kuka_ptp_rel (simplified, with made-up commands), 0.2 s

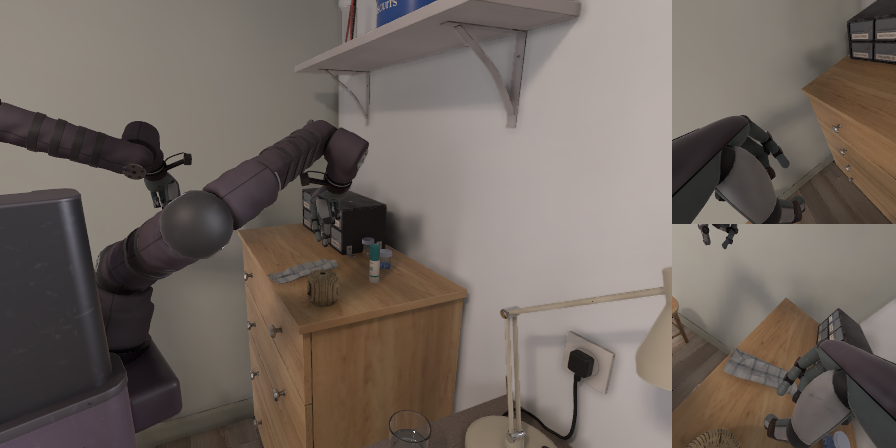R joints 6 -68 -44 104 -33 80 -46, -79 -607 133, 2 1 -100, 96 -29 1, 13, tips 16 21 140, 15 63 141, 7 35 80, -9 32 70, -22 32 63. L joints -53 40 36 101 -66 58 97, 266 -373 151, -7 -12 -99, -90 43 1, 23, tips 15 -15 140, 14 -70 141, 6 -35 80, -9 -32 70, -22 -32 62. Torso joints 496. Camera -785 -61 410, 74 -62 -26, -64 -77 0

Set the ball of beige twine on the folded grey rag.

R: PTP_REL {A1 6.39, A2 -1.54, A3 0.12, A4 2.55, A5 0.99, A6 -1.03, A7 -0.82}
R: GRIP(13.1)
L: PTP_REL {A1 0.09, A2 0.05, A3 0.11, A4 0.05, A5 -0.19, A6 0.14, A7 0.17}
